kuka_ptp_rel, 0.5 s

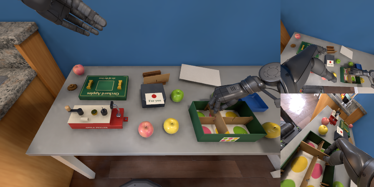R joints 45 65 -39 91 109 -82 -70, 422 -336 95, 0 4 -100, 6 100 4, 0, tips 15 38 125, 24 50 126, 7 51 125, -10 43 56, -22 42 51. L joints 91 42 -39 113 85 -95 111, 433 95 450, 3 -81 -59, -89 -28 35, 96, tips 15 12 123, 21 -106 124, 4 -106 125, -13 -107 122, -28 -104 102. Torso joints 283. Base. Head 0 46. Camera 96 -1 571, 66 0 -75, 0 -100 0

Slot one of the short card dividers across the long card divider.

R: PTP_REL {A1 -2.83, A2 -1.05, A3 -0.57, A4 -1.57, A5 -1.16, A6 2.41, A7 -2.75}
